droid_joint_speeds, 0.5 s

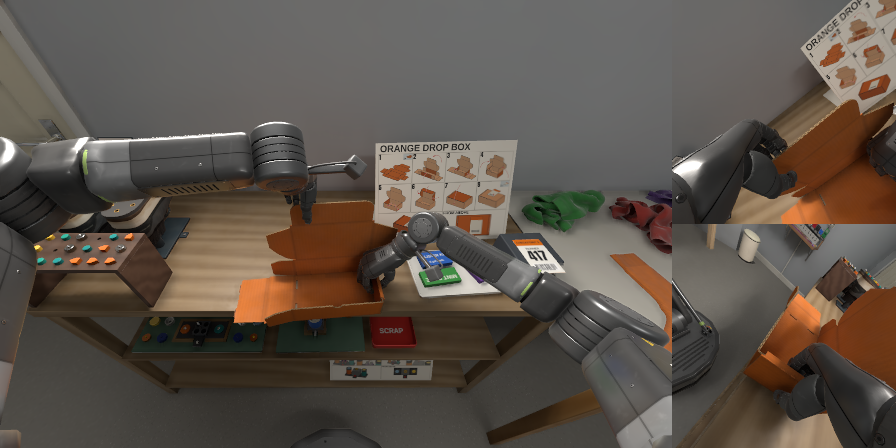R joints 56 33 -65 82 91 -69 -60, 464 -100 821, -1 -1 -100, -10 100 -1, 3, tips 15 36 123, 21 54 124, 3 54 124, -13 56 121, -28 55 109. L joints 101 29 -93 108 59 -82 81, 505 59 1050, 5 0 -100, -100 0 -5, 23, tips 15 -28 124, 21 -66 126, 4 -65 125, -13 -66 121, -27 -68 109. Torso joints 313. Base. Head 0 42. Camera 89 0 1409, 73 0 -69, 0 -100 0

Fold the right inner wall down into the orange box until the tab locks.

[-0.01, 0.00, 0.00, -0.01, 0.00, 0.00, -0.01, 1.00, 0.000, 0.000, 0.000, 0.000, 0.000, 0.000, 0.000, 0.000, 0.000, 0.002, -0.003, -0.001, 0.000, 0.000, 0.000, 0.07, 0.00, 0.08, 0.02, 0.08, -0.05, -0.06, 0.77, 0.000, 0.000, 0.000, -0.001, 0.002, 0.001, 0.000, 0.000, 0.000, 0.000, 0.000, 0.000, 0.000, 0.000, 0.000, 0.000, 0.000, 0.000, 0.000, 0.00, 0.00]
